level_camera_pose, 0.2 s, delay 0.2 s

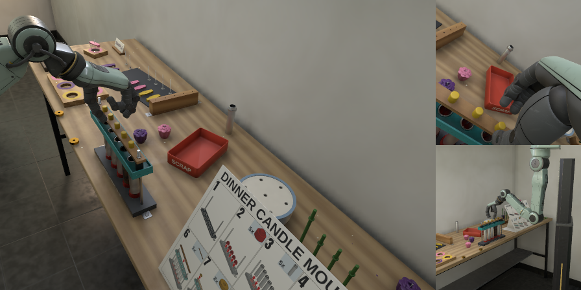R -222 457 682, 7 100 6, 81 -9 57, 38, tips 20 28 149, 31 85 150, 8 85 150, -13 48 79. Base. Camera 689, 7 61 79, 99 -11 0
R444614421507600506581491557038t500500500i500500500m500500500r500500500 B500500500

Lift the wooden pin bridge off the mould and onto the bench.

R445615420507600505582491557038t500499500
